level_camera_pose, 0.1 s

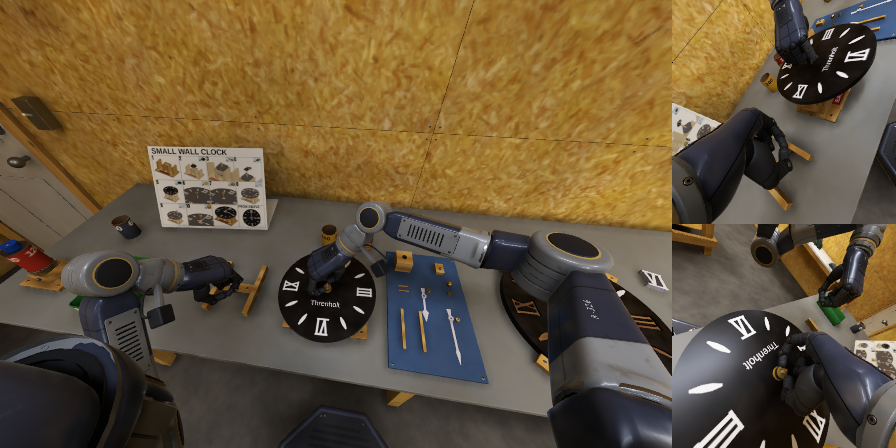R -26 525 298, -2 100 -1, -96 -2 -29, 0, tips 8 37 106, 26 57 108, 6 45 70, -10 42 62, -22 41 56. L -255 491 257, 0 100 0, -68 0 -73, 0, tips 17 -40 106, 20 -51 108, 6 -44 68, -10 -41 60, -22 -40 55. Base. Camera 635, 0 70 71, 100 0 0
R493631325498600499404498471000t500500500i500500500m500500500r500500500l500500500 L436623314500600500432500427000t500500500i500500500m500500500r500500500l500500500 B500500500

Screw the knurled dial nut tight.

R494631324t508504497i496494496 L436623314500600500432500427001t501498499i500503499r500500499
